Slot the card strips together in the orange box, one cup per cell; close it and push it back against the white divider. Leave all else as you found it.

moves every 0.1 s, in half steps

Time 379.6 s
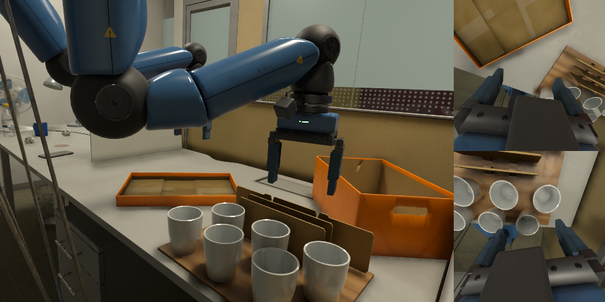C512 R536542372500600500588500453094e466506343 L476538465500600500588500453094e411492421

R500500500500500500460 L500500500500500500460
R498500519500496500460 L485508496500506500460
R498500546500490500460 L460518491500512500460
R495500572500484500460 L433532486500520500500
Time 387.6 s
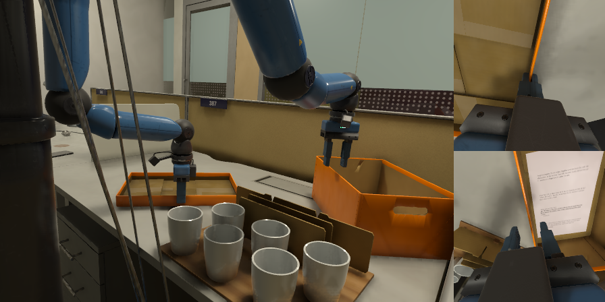C512 R585553459500600500600500496040e532493399 L468593471500600500514500401003e408514423

L497498504
L486494518
L476492532
L473498536
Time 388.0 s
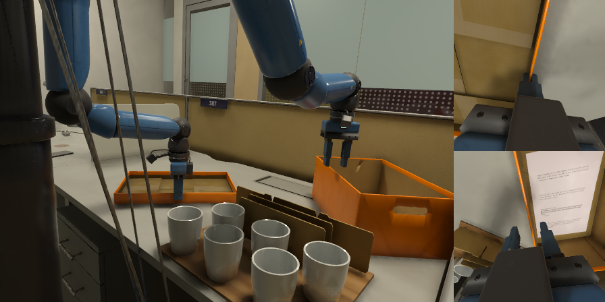C512 R585553459500600500600500496040e532493399 L465592476500600499514499401003e408514423

L477504531503500501537
L488504517
hold
L499500498500500500500
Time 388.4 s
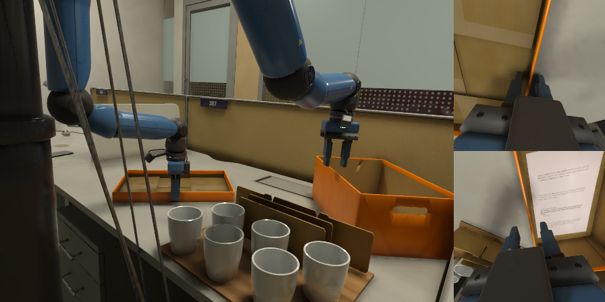C512 R585553459500600500600500496040e532493399 L462593479500600500514500401034e409514423

hold
hold
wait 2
R500518500
R503538501
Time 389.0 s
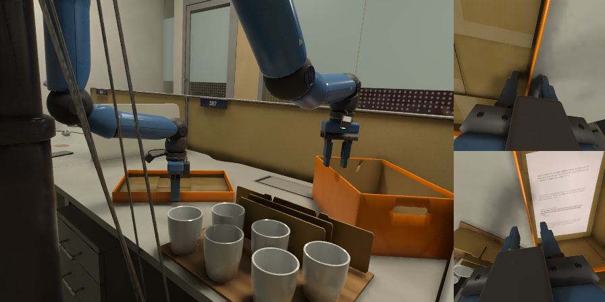C512 R585555459500600500600500496040e532493399 L462593479500600500514500401040e409514423

R504550503
R504552503
R500546500
R500534500
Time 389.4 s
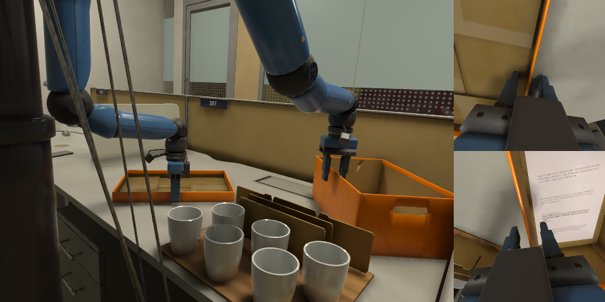C512 R585566459500600500600500496040e533490400 L462593479500600500514500401040e409514423

R500518500
hold
hold
R500498500500498500460
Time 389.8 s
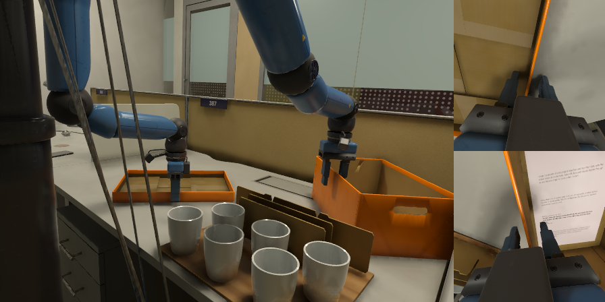C512 R585568459500600500600500496040e534490401 L462593479500600500514500401040e409514423

hold
R500500500
hold
hold
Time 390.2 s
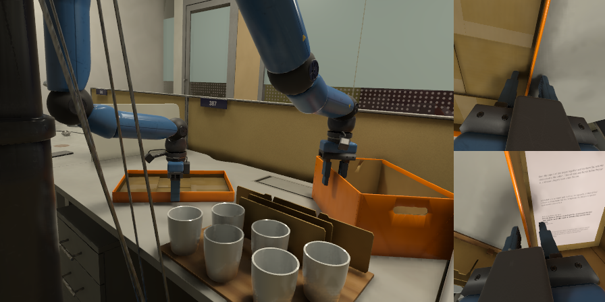C512 R585568459500600500600500497029e534490401 L462593479500600500514500401040e409514423

hold
hold
hold
R497498499 L500494500
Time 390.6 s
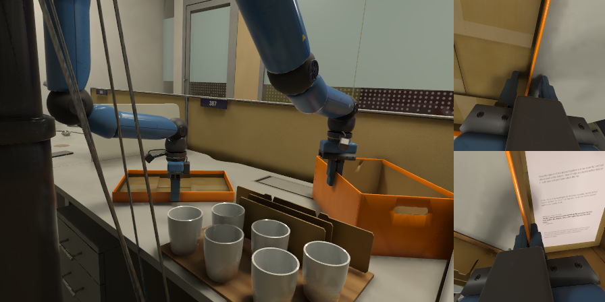C512 R585568459500600500600500497008e534490401 L462593479500600500514500401040e409514423

R483494493500492500500 L500472500
R463490484500482500500 L502448499500502500481
R447492474500472500500 L516430492499508498500
R438494468499464498500 L533424482498514496500
